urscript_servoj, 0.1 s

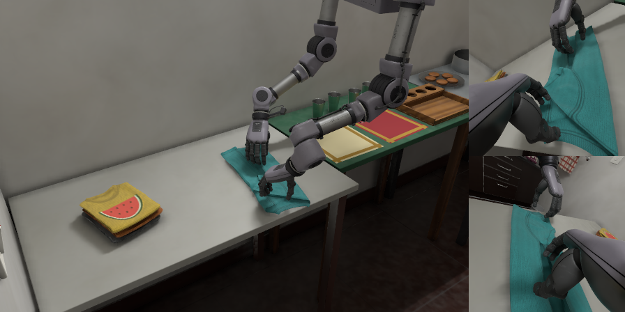R joints 4 -7 58 -143 49 103, 397 1 845, -7 7 -100, 56 83 2, 55, tips 15 12 124, 24 81 125, 5 82 125, -14 82 122, -35 82 110. L joints 5 7 72 43 -60 -67, 435 230 847, -1 -3 -100, -62 79 -2, 55, tips 15 -12 124, 24 -82 126, 5 -82 125, -14 -82 122, -35 -82 109. Torso joints 687. Base. Camera 926 1294 1703, -26 -81 -52, -95 32 -2
servoj([0.0616, -0.1296, 1.0036, -2.5003, 0.8516, 1.8000]) # right
rq_move(110) # right
set_thumb([0.015, 0.012, 0.124]) # right
set_index([0.024, 0.081, 0.125]) # right
set_middle([0.005, 0.082, 0.125]) # right
set_ring([-0.014, 0.082, 0.122]) # right
set_little([-0.035, 0.082, 0.110]) # right
servoj([0.0882, 0.1164, 1.2625, 0.7549, -1.0409, -1.1770]) # left
rq_move(109) # left
set_thumb([0.015, -0.012, 0.124]) # left
set_index([0.024, -0.082, 0.126]) # left
set_middle([0.005, -0.082, 0.125]) # left
set_ring([-0.014, -0.082, 0.122]) # left
set_little([-0.035, -0.082, 0.109]) # left
set_torso([0.687])
set_base([0.000, 0.000, 0.0000])

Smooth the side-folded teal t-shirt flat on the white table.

servoj([0.1025, -0.1245, 0.9646, -2.5079, 0.8278, 1.8138]) # right
rq_move(111) # right
set_thumb([0.015, 0.012, 0.125]) # right
set_index([0.024, 0.082, 0.125]) # right
servoj([0.0764, 0.1271, 1.2781, 0.8004, -1.1371, -1.3040]) # left
rq_move(108) # left
set_index([0.024, -0.081, 0.126]) # left
set_base([0.000, 0.000, -0.0004])
